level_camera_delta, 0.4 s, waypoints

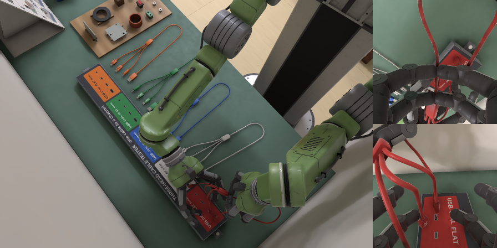R 116 908 116, 59 39 -71, -78 2 -63, 87, tips 18 -46 147, 18 57 147, -18 28 146, -18 -28 147. L 179 846 127, -17 98 5, -28 0 -96, 0, tips 19 8 131, 18 -4 131, -18 -6 132, -18 7 132. Base. Camera 980, 6 93 36, 100 -6 0

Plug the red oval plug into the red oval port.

R500500500500500500501t500499500i500500500m500500500r500500499 L500500500t500485490i500521484m500522484r500479484 B500500500
